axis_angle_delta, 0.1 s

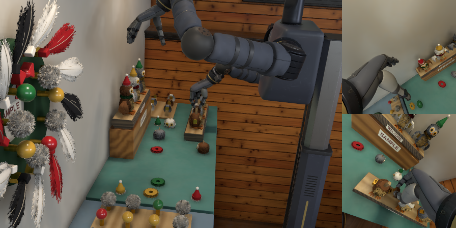R 393 -220 125, 0 -4 -100, 100 6 -1, 3, tips 16 35 124, 16 60 125, 6 45 63, -10 43 56, -22 42 51. L 554 134 482, 0 0 -100, -100 0 0, 96, tips 15 12 123, 21 -106 124, 4 -106 125, -13 -107 122, -28 -104 102. Base. Camera 198 1539 775, 17 -91 -37, -98 -20 5

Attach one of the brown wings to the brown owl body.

right position: 0.0 0.0 -0.5; rotation: 0.81 0.59 0.02 0.5; gripper: 0.0; thumb: 0.2 1.1 -0.4; index: 0.2 -1.1 -0.4; middle: 0.0 0.0 0.0; ring: 0.0 0.0 0.0; little: 0.0 0.0 0.0
left position: 0.0 0.0 0.0
base: 0.0 0.0 0.0
